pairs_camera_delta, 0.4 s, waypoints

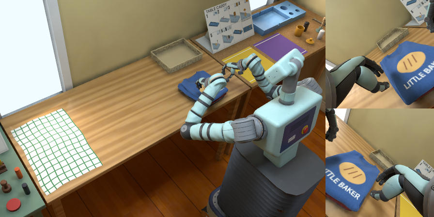R 371 -193 2042, -24 68 69, -65 -65 40, 26, tips 13 20 104, 18 59 105, 3 59 106. L 224 -108 1952, 0 54 84, 65 64 -41, 26, tips 13 -20 104, 18 -58 105, 3 -58 105. Base. Camera 1491, 6 -68 -73

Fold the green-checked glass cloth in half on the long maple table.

R: position x=-19 y=-60 z=-8 rotation rx=+0.1 ry=+0.0 rz=+0.1 grip=+1 thumb thumb_x=+0 thumb_y=+0 thumb_z=+0 index index_x=+0 index_y=+0 index_z=+0 middle middle_x=+0 middle_y=+1 middle_z=+0 | L: position x=-34 y=-52 z=-15 rotation rx=+0.2 ry=-0.1 rz=+0.0 grip=+1 thumb thumb_x=+0 thumb_y=+0 thumb_z=+0 index index_x=+0 index_y=+0 index_z=+0 middle middle_x=+0 middle_y=+0 middle_z=+0 | base forward=+0 left=+0 turn_left=+0.0
